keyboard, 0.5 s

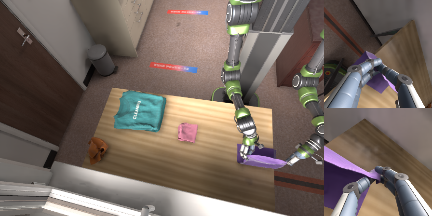R 359 1133 220, -15 70 -70, -84 -46 -28, 0, tips 0 -5 145, 12 1 147, -12 3 147. L 578 1113 184, -27 92 -29, -76 -39 -53, 0, tips 0 4 146, 12 -1 146, -12 -2 147. Base. Camera 2022, -10 89 44, 99 11 0

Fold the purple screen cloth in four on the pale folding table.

R> d5 f12 w26 L> d6 f17 w33 k1
